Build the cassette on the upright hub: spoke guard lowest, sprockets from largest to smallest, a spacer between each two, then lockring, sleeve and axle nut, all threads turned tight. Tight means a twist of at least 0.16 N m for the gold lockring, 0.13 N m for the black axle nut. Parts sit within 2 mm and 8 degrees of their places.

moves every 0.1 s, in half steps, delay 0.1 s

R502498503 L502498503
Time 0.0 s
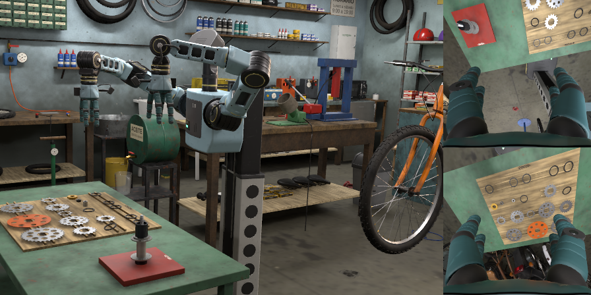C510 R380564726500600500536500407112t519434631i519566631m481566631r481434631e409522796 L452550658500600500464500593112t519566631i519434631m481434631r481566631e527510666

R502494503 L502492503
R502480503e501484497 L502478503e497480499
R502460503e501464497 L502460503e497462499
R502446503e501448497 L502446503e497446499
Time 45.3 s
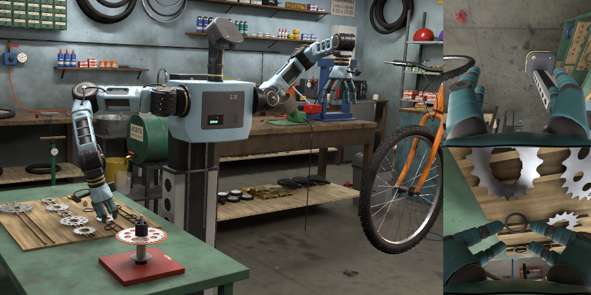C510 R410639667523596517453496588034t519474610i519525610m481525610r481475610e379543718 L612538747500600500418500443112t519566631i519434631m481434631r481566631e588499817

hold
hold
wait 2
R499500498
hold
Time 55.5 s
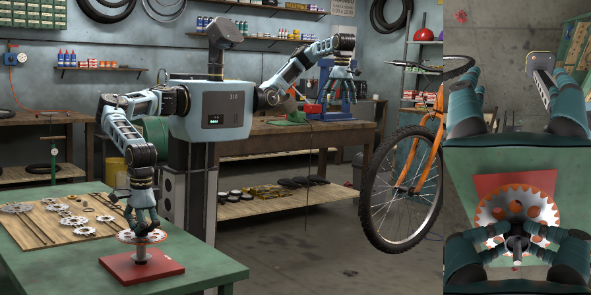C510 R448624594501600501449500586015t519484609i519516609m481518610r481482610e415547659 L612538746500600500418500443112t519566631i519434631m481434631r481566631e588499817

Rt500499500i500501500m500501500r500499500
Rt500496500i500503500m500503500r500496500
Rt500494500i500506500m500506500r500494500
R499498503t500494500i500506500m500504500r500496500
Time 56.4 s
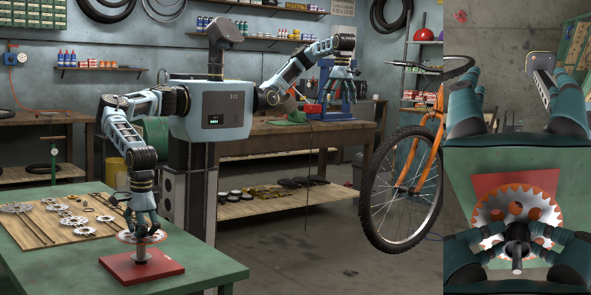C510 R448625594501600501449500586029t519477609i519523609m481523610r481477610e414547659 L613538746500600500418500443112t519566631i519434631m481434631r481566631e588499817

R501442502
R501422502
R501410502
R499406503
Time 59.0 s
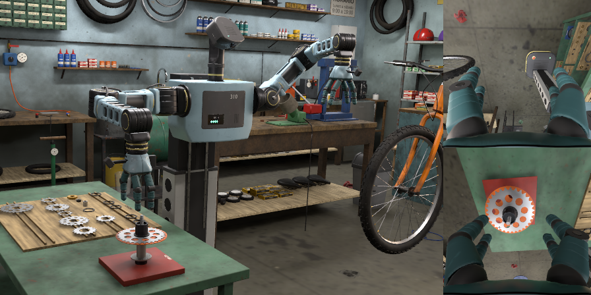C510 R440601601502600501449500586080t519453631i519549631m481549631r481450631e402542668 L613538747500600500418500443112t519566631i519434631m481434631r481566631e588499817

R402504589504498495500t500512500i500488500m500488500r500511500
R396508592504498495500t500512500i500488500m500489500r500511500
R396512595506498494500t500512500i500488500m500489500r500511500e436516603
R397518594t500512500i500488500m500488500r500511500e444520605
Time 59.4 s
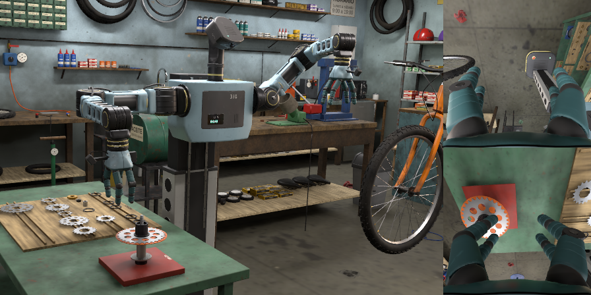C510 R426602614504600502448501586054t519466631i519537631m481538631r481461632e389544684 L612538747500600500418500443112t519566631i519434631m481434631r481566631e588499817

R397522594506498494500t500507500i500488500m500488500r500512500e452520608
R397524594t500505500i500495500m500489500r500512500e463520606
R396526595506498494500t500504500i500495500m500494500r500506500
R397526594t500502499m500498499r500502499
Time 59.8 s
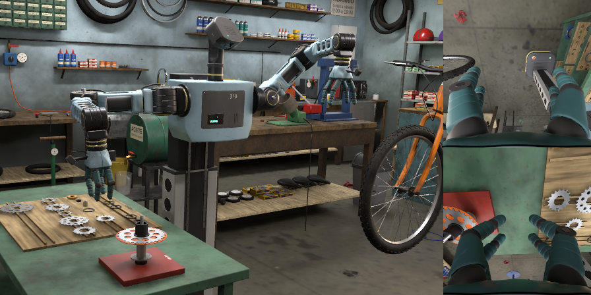C510 R408605629507600504447501585034t519476631i519526631m481525631r481475632e381547703 L612538746500600500418500443112t519566631i519434631m481434631r481566631e588498817

R397528594504498495500t500505499i500491498m500493498r500507498
R395524590505498497500t500501500i500499500m500499500r500502500e491506591
R394524588504498495500t500503500i500496499m500495499r500506499e497508585
R393524587504498495500t500499501i500501501m500501501r500499501e501506576
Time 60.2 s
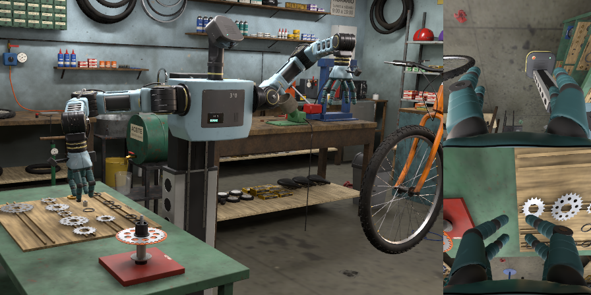C510 R391610644510599506446500584025t519479631i519521631m481521631r481479631e380548719 L612538747500600500418500443112t519566631i519434631m481434631r481566631e588498817

R393526587504498495500t500499500r500499500e504502570
R392526585e505500555
R391524583503498498500t500499500i500501500m500501500r500499500e506504545
R390524582503498498500e506502538
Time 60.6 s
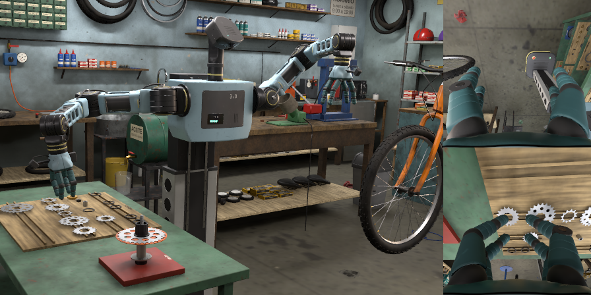C510 R371615660513599508445501584027t519479631i519521631m481521631r481478631e380549730 L612538747500600500418500443112t519566631i519434631m481434631r481566631e588498817

R390524582505498497500e506502529
R390524582505498497500e504502519
R393524582e502504511
R397524585503498498500e503508505
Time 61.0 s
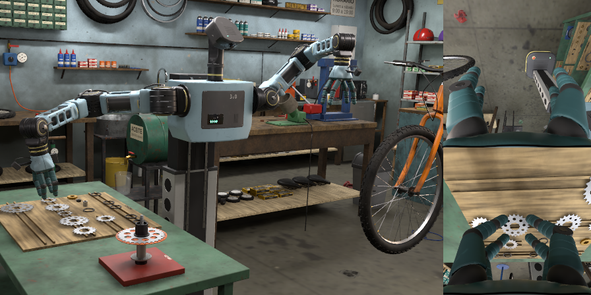C510 R355618672516598510445500583027t519478631i519522631m481522631r481478631e381549733 L612538747500600500418500443112t519566631i519434631m481434631r481566631e588499817

R403524591503498498500
R409524594502498496500
R418526593503498498500
R427524588503498498500
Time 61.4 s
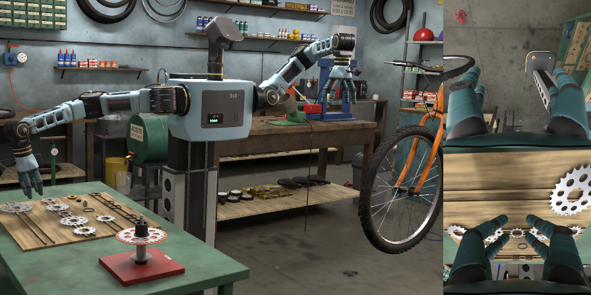C510 R339622687518598511444501583027t519478631i519522631m481522631r481478631e381551733 L612538747500600500418500443112t519566631i519434631m481434631r481566631e588498817

R437526577
R446528562
R459532545503498501500
R474536527
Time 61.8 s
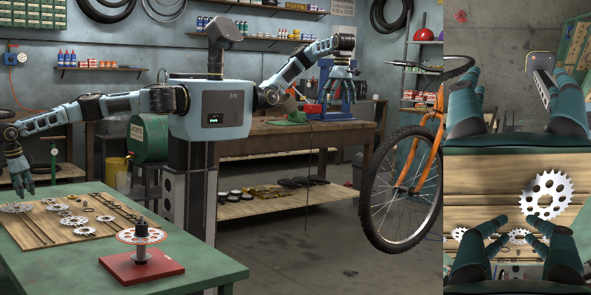C510 R328627700520597513443501582027t519478631i519522631m481522631r481478631e381553729 L612538747500600500418500443112t519566631i519434631m481434631r481566631e588498817

R488532512
R497522502
hold
R500502500500500500500
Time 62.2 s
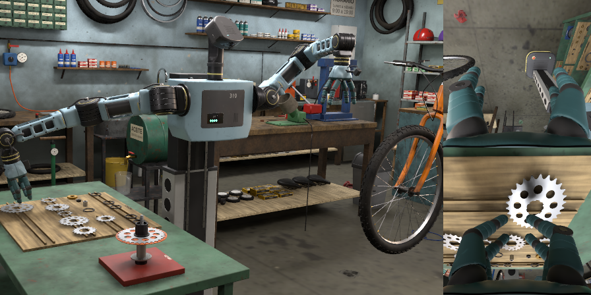C510 R326632703520597514443500582027t519478631i519522631m481522631r481478631e381556726 L612538747500600500418500443112t519566631i519434631m481434631r481566631e588498817

hold
hold
hold
R500510500
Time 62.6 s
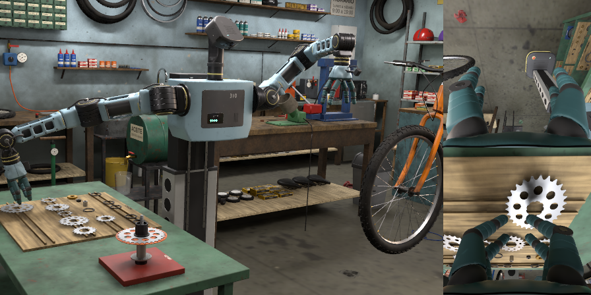C510 R326632703520597514443500582027t519478631i519522631m481522631r481478631e381556725 L612538747500600500418500443112t519566631i519434631m481434631r481566631e588498817

R500522500
R502532499
R502534499
R502528499
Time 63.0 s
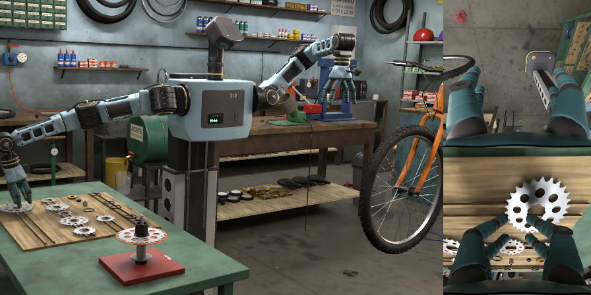C510 R326637703520597514443500582027t519478631i519522631m481522631r481478631e382559723 L612538747500600500418500443112t519566631i519434631m481434631r481566631e588498817

R501522502
R501514502
R501506502
hold
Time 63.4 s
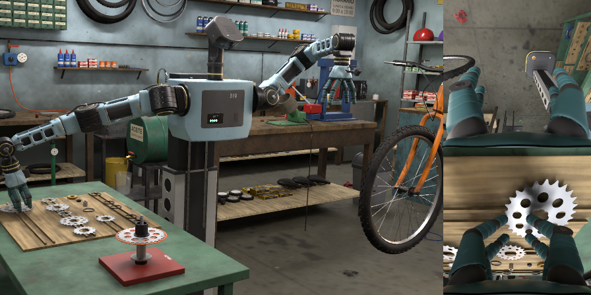C510 R326640703520597514443500582027t519478631i519522631m481522631r481478631e382561721 L612538747500600500418500443112t519566631i519434631m481434631r481566631e588498817

Rt500505500i500495500m500495500r500505500
hold
Rt500505500i500495500m500495500
Rt500501500i500495500m500495500r500505500
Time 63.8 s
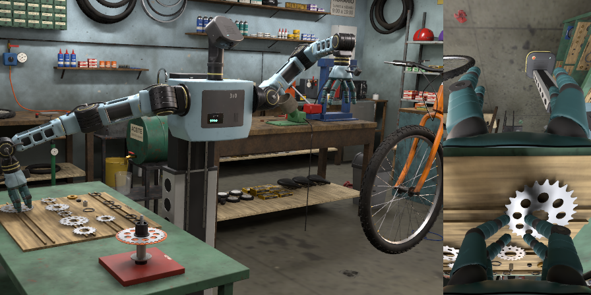C510 R326640703520597514443500582020t519482631i519518631m481517631r481483631e382561721 L612538747500600500418500443112t519566631i519434631m481434631r481566631e588498817

Ri500499500m500495500
Rt500502499i500498499m500499500r500501500
Rt500507497i500490496m500493497r500507497
Rt500512496i500483493m500486494r500514494
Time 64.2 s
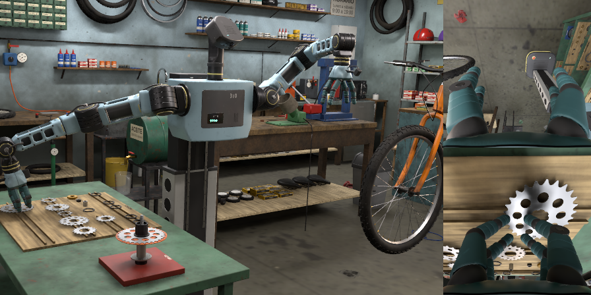C510 R326640703520597514443500582019t519482631i519518631m481513631r481487630e382561721 L612538747500600500418500443112t519566631i519434631m481434631r481566631e588498817

Rt500515494i500477490m500482491r500518491
hold
Rm500490495r500510495
R500494500t500511496i500484493m500496498r500504498
R500490500t500508498i500489497m500501501r500498501
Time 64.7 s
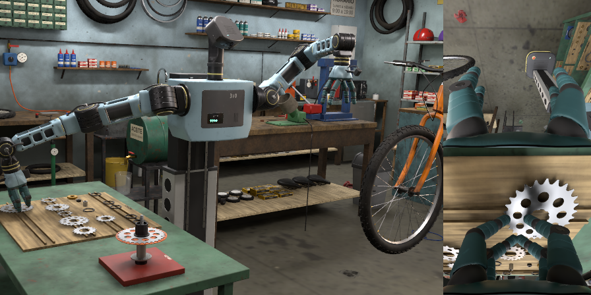C510 R326640703520597514443500582019t519482631i519518631m481505627r481494627e382561721 L612538747500600500418500443112t519566631i519434631m481434631r481566631e588498817

R500482500
R503478501i500489496
R503472501
R503470501i500487495m500499499r500502499
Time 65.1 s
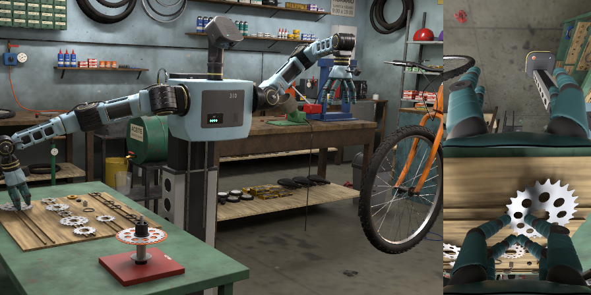C510 R326637703520597514443500582019t519483631i519519632m481507628r481492628e382559723 L612538747500600500418500443112t519566631i519434631m481434631r481566631e588498817

R501476502t500509497i500485494m500496498r500504498
Rt500510496i500483493m500495497r500506497
Rt500512496i500481492m500493497r500507497
Rt500513495i500479491m500492496r500509496
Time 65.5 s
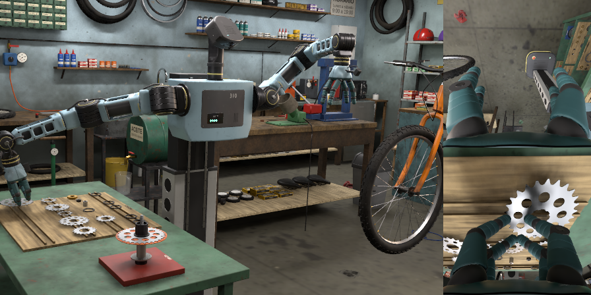C510 R326634703520597514443500582019t519483631i519519632m481506628r481493627e381557725 L612538747500600500418500443112t519566631i519434631m481434631r481566631e588498817

Rt500514494i500477490m500490495r500510495
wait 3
R502500499
hold
hold
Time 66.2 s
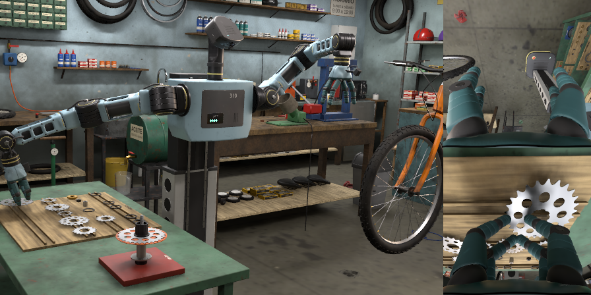C510 R326634703520597514443500582019t519483631i519519632m481506627r481494627e381557725 L612538747500600500418500443112t519566631i519434631m481434631r481566631e588498817

R502498499
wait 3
R516494488502502499500e501502513
R529488474502504499500
R542484461502508499500
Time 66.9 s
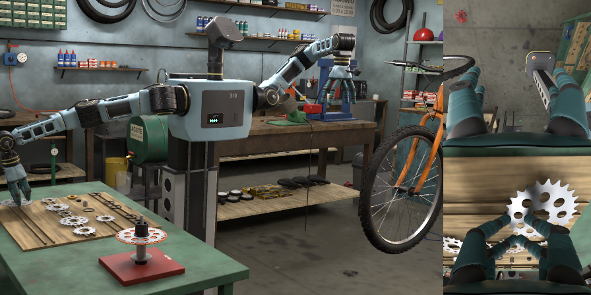C510 R327634702520597514443500582019t519483631i519519632m481506627r481494627e381557726 L612538747500600500418500443112t519566631i519434631m481434631r481566631e588498817

R550480454502508499500
R555480451502510499500
R556478450502510496500
R555480448502510496500
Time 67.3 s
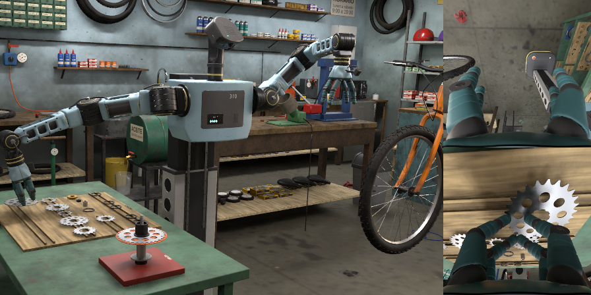C510 R335631694521597514447499585019t519483631i519519632m481506627r481494627e381555730 L612538747500600500418500443112t519566631i519434631m481434631r481566631e588498817

R555480448502508496500e499494503
R555480448502508496500e501500502
R555480448501510497500
R554480449501510497500
